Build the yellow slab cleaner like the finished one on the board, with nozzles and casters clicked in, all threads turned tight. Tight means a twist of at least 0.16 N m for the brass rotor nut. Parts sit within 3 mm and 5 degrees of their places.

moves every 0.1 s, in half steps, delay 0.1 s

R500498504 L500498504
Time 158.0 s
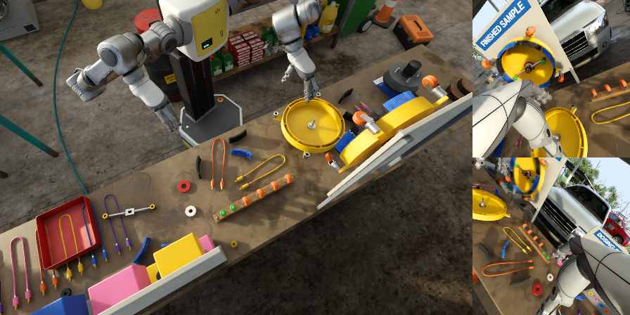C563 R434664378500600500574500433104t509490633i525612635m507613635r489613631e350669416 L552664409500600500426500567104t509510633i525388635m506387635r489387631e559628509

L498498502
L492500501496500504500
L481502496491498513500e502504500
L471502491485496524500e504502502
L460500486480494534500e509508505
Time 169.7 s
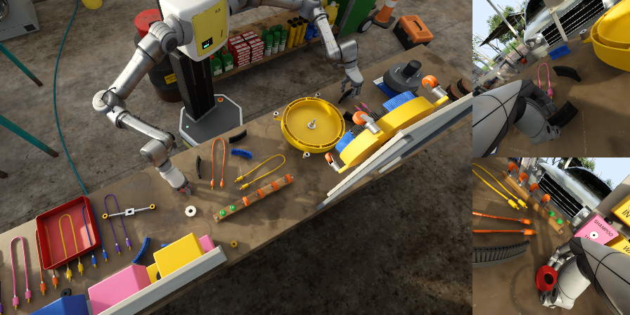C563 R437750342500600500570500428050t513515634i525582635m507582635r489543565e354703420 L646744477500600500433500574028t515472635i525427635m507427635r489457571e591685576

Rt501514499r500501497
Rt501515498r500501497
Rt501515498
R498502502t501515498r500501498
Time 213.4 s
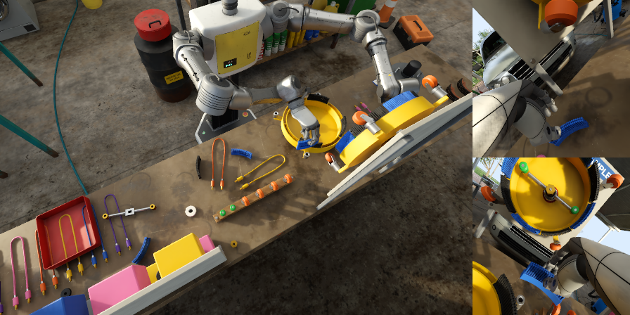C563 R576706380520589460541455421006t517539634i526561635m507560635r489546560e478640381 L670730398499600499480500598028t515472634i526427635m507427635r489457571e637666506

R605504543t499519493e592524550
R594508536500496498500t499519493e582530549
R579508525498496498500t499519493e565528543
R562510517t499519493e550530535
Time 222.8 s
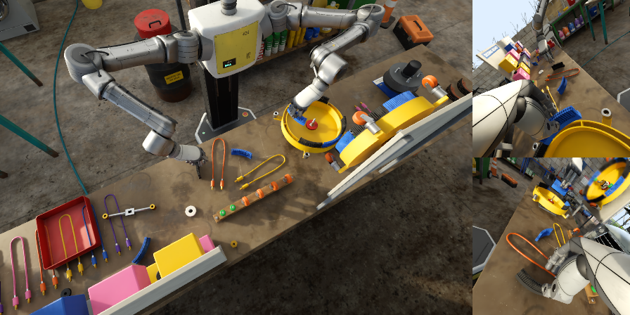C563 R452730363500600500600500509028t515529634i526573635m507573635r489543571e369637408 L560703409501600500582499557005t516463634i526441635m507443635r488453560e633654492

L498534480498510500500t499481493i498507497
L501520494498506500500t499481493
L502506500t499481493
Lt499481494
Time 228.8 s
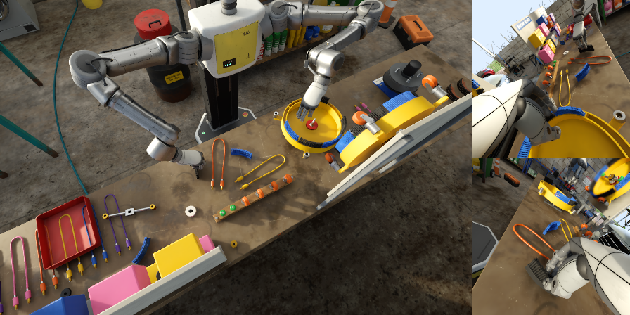C563 R451742365500600500599500511005t517538634i525560635m507558635r489543567e373639404 L571705414501600498542501591029t515472634i526427635m507427635r489456571e637655507

R502468504t501518494r500501497 L536490532502452502500
R508458503500502500500t501518494r500501497 L525502523502462502500
R517452504500504500500t501518494r500501497 L516512514502472500500
R535440508500506500500t501519493i498492497 L507510507500484500500
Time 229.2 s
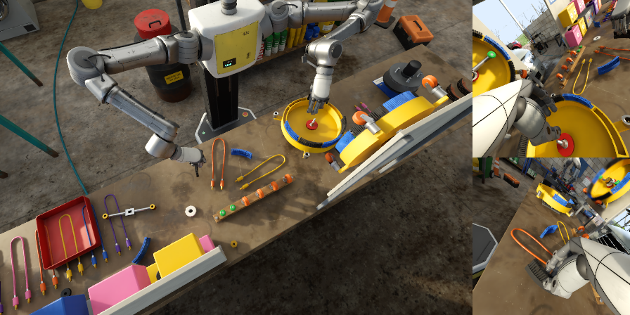C563 R452736365500600500599500511005t517538634i526560635m507558635r489544563e371638406 L579703420500600500507500600029t515472634i526427635m507427635r489456571e637654515

R554428514500508500500t501519493r500501498
R571422520500510500500t501519493r500502499 L500500504
R584420529500510500500t501519493
R589426537500510500500t501519493e536468478
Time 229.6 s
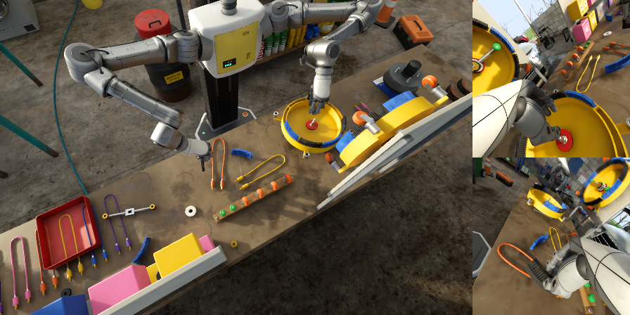C563 R463722367500600500600500505005t517538634i526560635m507558635r489546561e371636407 L580705421500600500499500600029t515472634i526427635m507427635r489456571e638655515

R593430540500512500500t501519493e543462473
R594436546500512498500t500518493e549460472 L500498502
R596442552502512498500t500518493e557462468
R597450558502512498500t500518493e565464465
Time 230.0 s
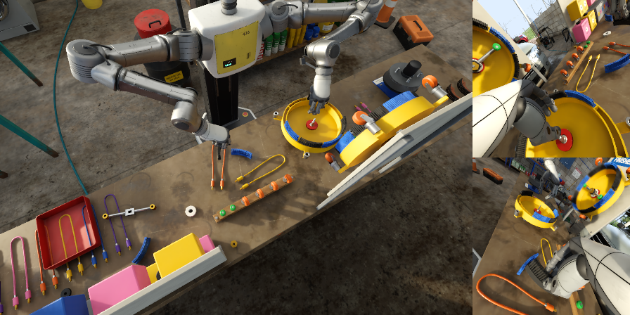C563 R482707375499600500600501497005t517538634i526560635m507558636r489547561e379628403 L580705421500600500499500600029t515472634i526427635m507427635r489456571e638655515

R595456560500512498500t500518494e573460466
R594460566500510498500t500518494e579460467
R592462568500510498500t500518494e590450474
R577472560502510498500t500519493e597414505
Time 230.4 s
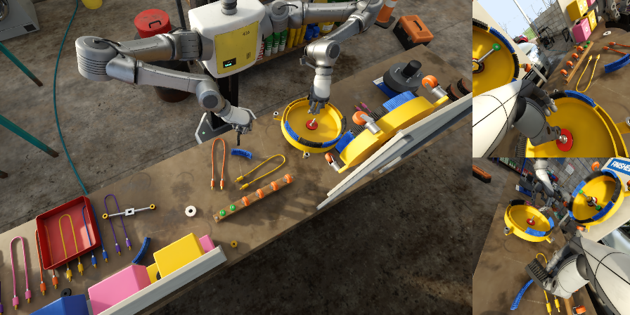C563 R503697387499600499599501489005t517538634i526560635m507558635r489547561e394619395 L580705421500600500500500600029t515472634i526427635m507427635r489456571e638655515

R556480548502508498500t500519493e592398532
R543484542500506498500t500518493e578418534 L498498502500500500500
R541486542500506498500t500518493e568448519
R554484554502508498500t500518493e578456514
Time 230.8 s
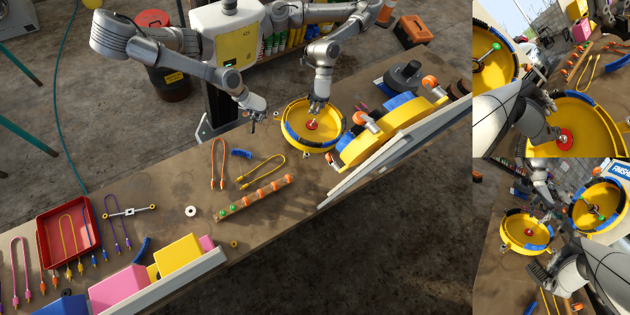C563 R517692398500600500599500483005t517538634i526560635m507558635r489547561e413601399 L580705421500600500500500600029t515472634i526427635m507427635r489456571e638655515

R568482569502510500500t500518494e590464510
R567484575500510500500t499518494e588472510
R554488569500508498500t499518494e576480510 L500498504
R538496554500506498500t499518493e561486507
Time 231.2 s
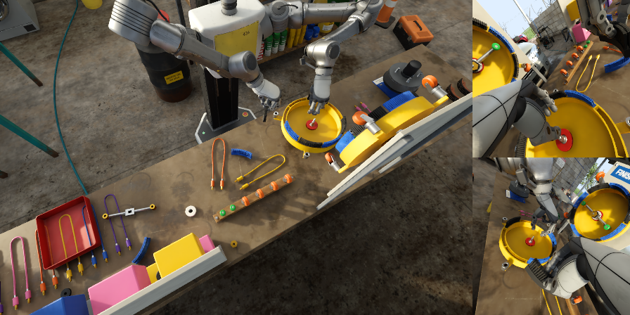C563 R531689411499600500597501476005t517538634i526560635m507558635r489547561e431593402 L580705421500600500500500600029t515472634i526427635m507427635r489456571e638655515

R522508538t499518493e549494507
R508508521502502498500t499518493e528498503
Rt499518493e510502499
Rt499518494
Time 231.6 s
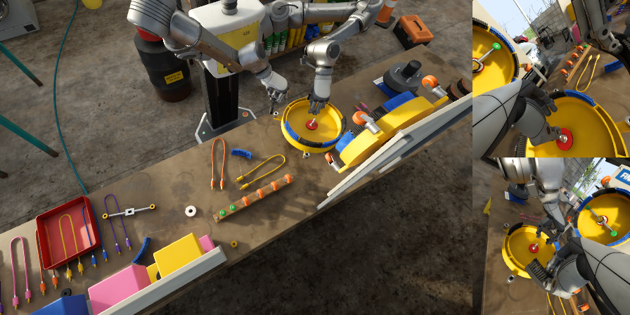C563 R537690419500600500596500473005t517538634i526560635m507558635r489547561e441590405 L580705421500600500500500600029t515472634i526427635m507427635r489456571e638655515

Rt499518494
Rt499518494
Rt499518493
Rt499518493 L496498500
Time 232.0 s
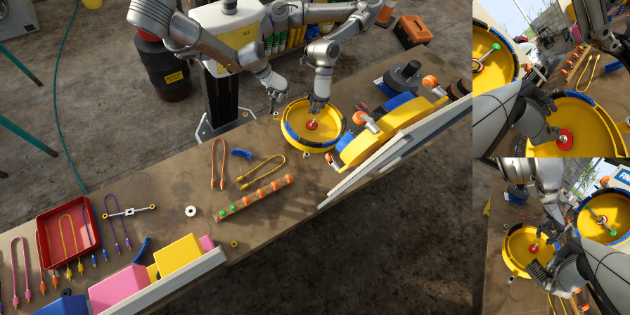C563 R537690419500600500596500473005t517538634i526560635m507558635r489547561e441590404 L580705421500600500500500600029t515472634i526427635m507427635r489456571e638655515

R496500498t499518493e503496506 L494498499
R494500499t498518494e503496506
Rt498518494e502498502
Rt498518494
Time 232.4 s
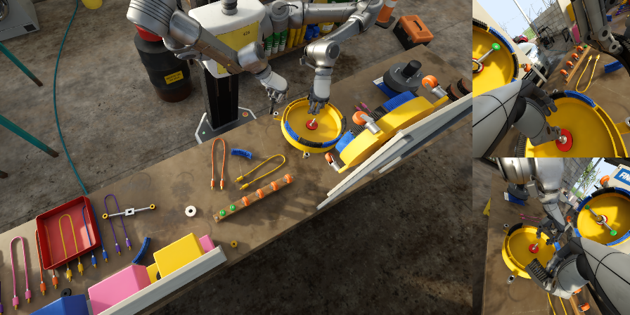C563 R537690419500600500596500473005t517538634i526560635m507558635r489547561e441589405 L580705421500600500500500600029t515472634i526427635m507427635r489456571e638655515

Rt498518493i499493497
R505496506t498518493
R517492512498498500500t498518493m499489494
R535500522498496498500t498518494
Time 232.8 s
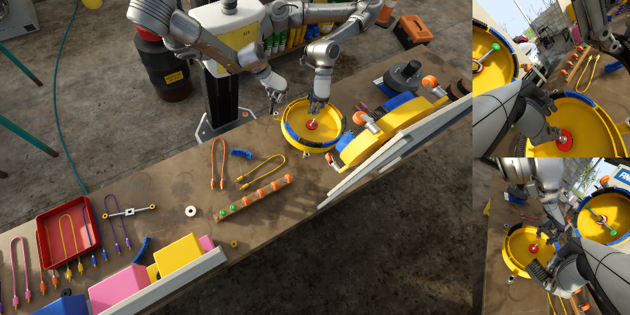C563 R537690419500600500596500473005t517538634i526560635m507558635r489547561e442589406 L580705421500600500500500600029t515472634i526427635m507427635r489456571e638655515

R554522532498494498500t498518494
R564544535498492498500t498518494
R562560535498492496500t498518494i498493498
R550566531500492496500t498518494
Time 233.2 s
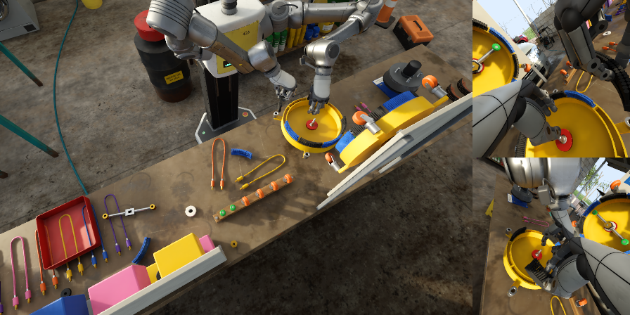C563 R548694425501600498597499477005t516538634i526560635m507558635r489547561e455592403 L579705421500600500499500600029t515472634i526427635m507427635r489456571e638655515

R533564523500494496500t498518494e566568461
R518554514500496496500t498518493
R507540509500496496500t498518493
R502526504t498518493
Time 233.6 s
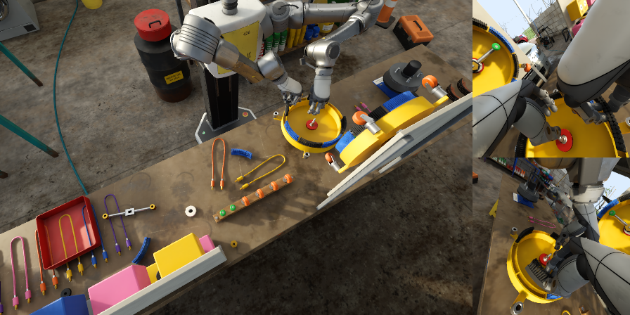C563 R557708430502600498598497482005t517538634i526560635m507558635r489547561e470605396 L580705421500600500500500600029t515472634i526427635m507427635r489456571e638655515

Rt497518494
Rt497518494
R496498502t497518494
R496498502t497518493
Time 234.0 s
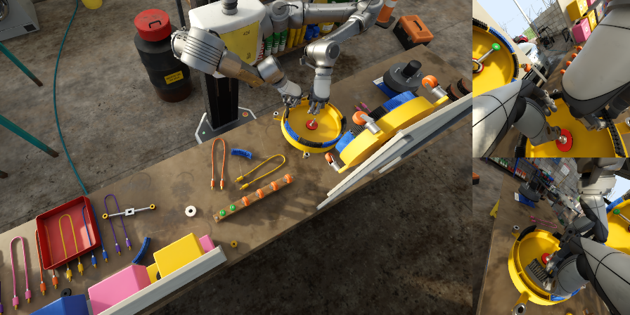C563 R557711430503600498598496483005t517538634i526560635m507558635r489547561e472610393 L580705421500600500500500600029t515472634i526427635m507427635r489456571e638655515

Rt497518493
R498498500500500502500t497518493
R504506500500498516500t497518494
R510514501500494532500t497518494
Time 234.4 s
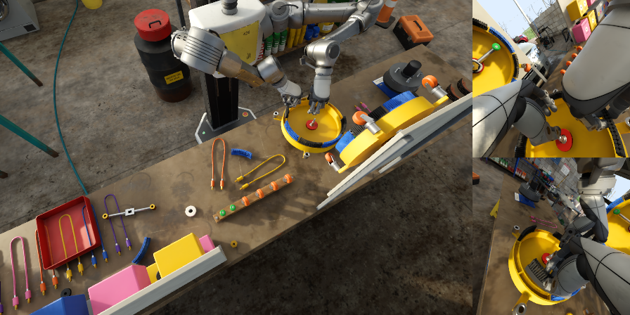C563 R557711430503600498598497483005t517538634i526560635m507558635r489547561e472610393 L580705421500600500500500600029t515472634i526427635m507427635r489456571e638655515

R512520503498496534500t497518494
R510520503495500527500t497518493e572452603
R504522502496502515500t497518493e551482561
R500520500t497518493
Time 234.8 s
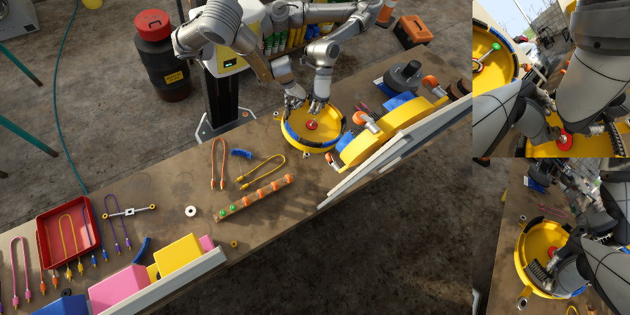C563 R559716430481598497597519485005t516538634i525560635m507558635r489547561e486598412 L580705421500600500499500600029t515472634i526427635m507427635r489456571e638655515

R496518496500500500500t497518494
R496512498t497518494
R498508504497502494500t496518494
R499504510497504488500t496518494m499490495
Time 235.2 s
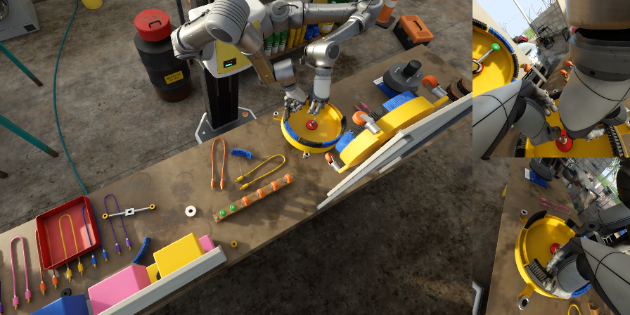C563 R559720430479598496597521485005t517538634i525560635m507558635r489547561e489600413 L579705420500600500500500600029t515472634i526427635m507427635r489456571e638655514

R493502509496504480500t496518493
R484504504497500472500t496518493
R482506500503498470500t496518493
R482506498507498473500t496518494
